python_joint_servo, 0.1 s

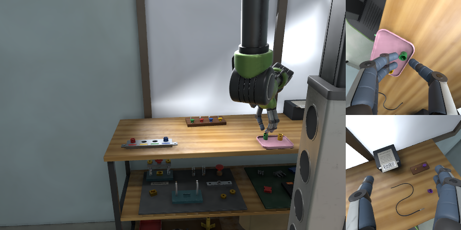R joints 2 -3 106 43 -64 70, 605 -175 203, 71 -6 -71, -9 -100 0, 126, tips 0 -75 146, 12 74 147, -12 74 147. L joints -22 -2 92 -29 -72 -120, 462 107 54, -9 -6 -99, 83 55 -11, 22, tips 0 20 145, 12 -19 147, -12 -19 147. Torso joints 736. Base. Camera -615 285 494, 92 18 -34, 18 -98 -3
right.servo_j([0.030, -0.053, 1.849, 0.752, -1.109, 1.229])
right.gripper.move(0.126)
right.move_thumb(0.000, -0.075, 0.146)
right.move_index(0.012, 0.074, 0.147)
right.move_middle(-0.012, 0.074, 0.147)
left.servo_j([-0.384, -0.027, 1.599, -0.499, -1.252, -2.091])
left.gripper.move(0.022)
left.move_thumb(0.000, 0.020, 0.145)
left.move_index(0.012, -0.019, 0.147)
left.move_middle(-0.012, -0.019, 0.147)
torso.move(0.736)
base.move(0.000, 0.000, 0.000)

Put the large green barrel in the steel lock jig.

left.servo_j([-0.385, -0.027, 1.583, -0.502, -1.238, -2.081])
left.gripper.move(0.023)
